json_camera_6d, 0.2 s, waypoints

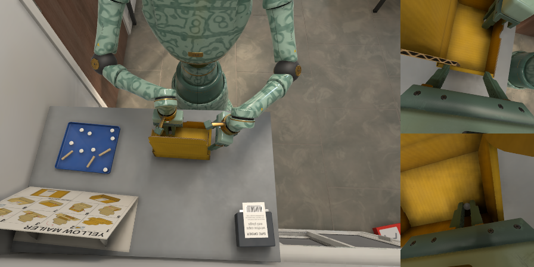R -121 -7 1094, -1 53 85, -100 -6 3, 14. L 44 14 1021, -43 31 85, 8 -92 38, 79. Base. Camera 1029, -1 -37 -93
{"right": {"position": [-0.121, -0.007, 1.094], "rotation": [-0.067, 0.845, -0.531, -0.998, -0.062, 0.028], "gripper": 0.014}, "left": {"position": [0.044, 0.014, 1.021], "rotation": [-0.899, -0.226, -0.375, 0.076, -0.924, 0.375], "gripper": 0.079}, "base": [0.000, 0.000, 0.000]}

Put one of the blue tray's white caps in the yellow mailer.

{"right": {"position": [-0.122, -0.006, 1.095], "rotation": [-0.068, 0.846, -0.529, -0.998, -0.063, 0.028], "gripper": 0.024}, "left": {"position": [0.044, 0.017, 1.031], "rotation": [-0.906, -0.214, -0.366, 0.073, -0.929, 0.363], "gripper": 0.079}, "base": [0.000, 0.000, 0.000]}
